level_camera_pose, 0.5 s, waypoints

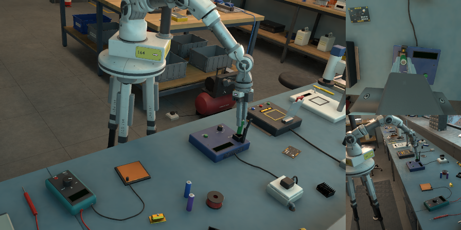R 351 659 1125, 12 98 -17, -80 0 -60, 17. Camera 783, 5 50 86, 99 -11 0
R588665531512598483420500440017

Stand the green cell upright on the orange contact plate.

R570649522512598482416500445000
